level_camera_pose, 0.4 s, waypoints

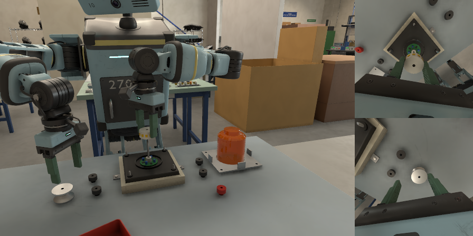R -295 324 550, 0 100 1, -29 1 -96, 71. L -94 260 665, 0 100 0, -74 0 67, 45. Base. Camera 404, 0 31 95, 100 1 0
R426581388500600501471501404071 L476565416500600500426500567045 B500500500

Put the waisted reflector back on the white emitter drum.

R422583385500600500471500404071 L476565416499600500426500567036
